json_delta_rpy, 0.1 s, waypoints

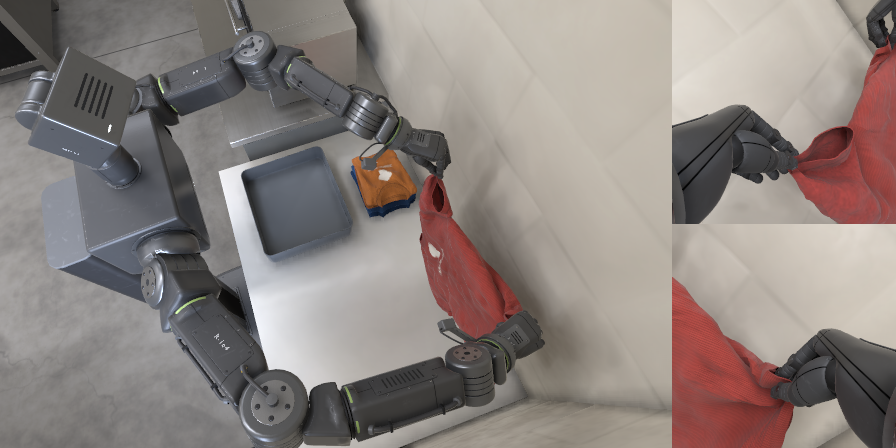R 629 -519 467, 40 6 -92, 91 13 40, 0, tips 11 34 105, 18 42 105, 1 41 106, -10 38 102, -23 40 92. L 630 -192 527, 33 -25 -91, -72 56 -41, 0, tips 14 -38 105, 19 -45 106, 2 -39 106, -10 -38 102, -23 -40 91. Base. Camera 309 -500 1208, 11 38 -92, 92 -38 -5

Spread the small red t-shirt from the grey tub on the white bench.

{"right": {"position": {"x": 13.1, "y": 31.2, "z": 11.7}, "rotation": {"roll": 0.3, "pitch": -2.1, "yaw": 1.0}, "thumb": {"thumb_x": 4.3, "thumb_y": 25.5, "thumb_z": -12.0}, "index": {"index_x": -2.0, "index_y": -15.3, "index_z": -7.2}, "middle": {"middle_x": 2.5, "middle_y": -8.6, "middle_z": -4.8}, "ring": {"ring_x": 0.0, "ring_y": 0.7, "ring_z": -0.1}, "little": {"little_x": -0.4, "little_y": 0.2, "little_z": 0.0}}, "left": {"position": {"x": -9.6, "y": 28.0, "z": -1.1}, "rotation": {"roll": 0.3, "pitch": 0.6, "yaw": -1.3}, "thumb": {"thumb_x": 2.4, "thumb_y": -25.5, "thumb_z": -11.9}, "index": {"index_x": -3.0, "index_y": 17.4, "index_z": -7.8}, "middle": {"middle_x": 1.8, "middle_y": 6.8, "middle_z": -3.9}, "ring": {"ring_x": 0.0, "ring_y": 0.5, "ring_z": 0.0}, "little": {"little_x": 0.1, "little_y": -0.8, "little_z": -0.1}}, "base": {"forward": 0.7, "left": 0.1, "turn_left": 0.0}}
